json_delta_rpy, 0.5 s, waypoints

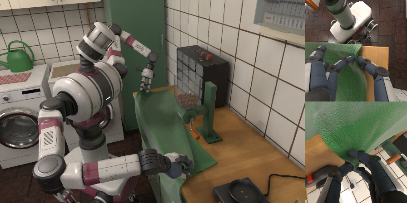R 694 -129 940, 34 70 -63, -59 68 44, 0, tips 0 -4 145, 23 -6 143, 0 13 149, -23 -6 143. L 142 436 942, -18 -53 -83, -70 66 -27, 3, tips 0 11 144, 23 -78 145, 0 -9 146, -23 -78 145. Camera 920 -774 1640, -43 76 -49, 88 47 -6

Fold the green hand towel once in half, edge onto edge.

{"right": {"position": {"x": -0.3, "y": -0.6, "z": 0.0}, "thumb": {"thumb_x": 0.0, "thumb_y": 14.2, "thumb_z": -7.7}, "index": {"index_x": 0.0, "index_y": -0.4, "index_z": -0.3}, "middle": {"middle_x": 0.0, "middle_y": -14.2, "middle_z": -4.9}, "ring": {"ring_x": 0.0, "ring_y": 0.2, "ring_z": 0.4}}, "left": {"position": {"x": -0.5, "y": 1.2, "z": -0.7}, "grip": 0.00, "thumb": {"thumb_x": 0.0, "thumb_y": -2.5, "thumb_z": -1.2}, "index": {"index_x": 0.0, "index_y": 0.9, "index_z": -0.2}, "middle": {"middle_x": 0.0, "middle_y": 7.4, "middle_z": -3.3}, "ring": {"ring_x": 0.0, "ring_y": -0.9, "ring_z": 0.1}}}
